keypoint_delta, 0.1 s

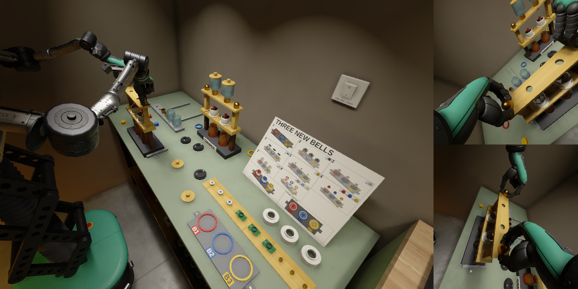R -301 394 774, 0 100 -1, -28 1 96, 19, tips 15 30 124, 24 64 125, 7 64 125, -10 40 62, -21 39 56. L -440 392 958, -1 100 1, -88 -1 -48, 19, tips 16 -30 124, 24 -63 125, 6 -65 125, -10 -40 61, -21 -40 55. Base. Camera 1443, 3 62 78, 100 -4 0

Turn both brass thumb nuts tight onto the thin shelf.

R499499500485501515517500487t501510498i499493498m500494498r500500497l500500499 L498499500514501520493501484t499489497i499505499m500504498r500500498l500500498 B500500500
